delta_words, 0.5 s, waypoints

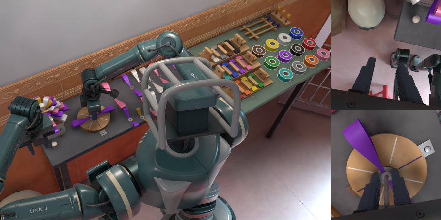R -163 1130 818, 0 100 0, 28 0 -96, 19. L -299 994 575, 0 100 1, 82 0 57, 35. Base. Camera 1943, 9 79 60, 99 -11 0

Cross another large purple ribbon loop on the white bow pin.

R right 16 up 85 away 12 ccw 4 open 3 B500500500
